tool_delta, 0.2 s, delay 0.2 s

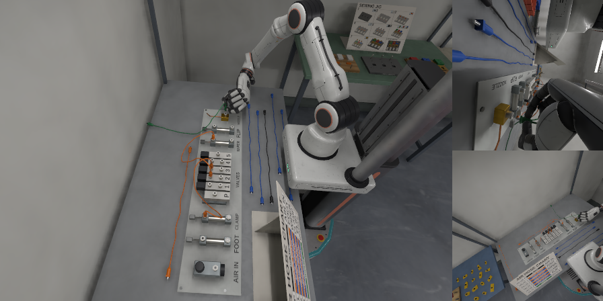R 40 816 873, -78 52 -35, 39 -4 -92, 0, tips 24 50 155, 28 77 157, 9 64 89, -14 60 80, -31 60 72. Base. Camera 903, 5 80 59, 100 -6 0

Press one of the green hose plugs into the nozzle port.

R502502502497500504500t503507497i500493497m500501499r499501499l501500500 B500500500
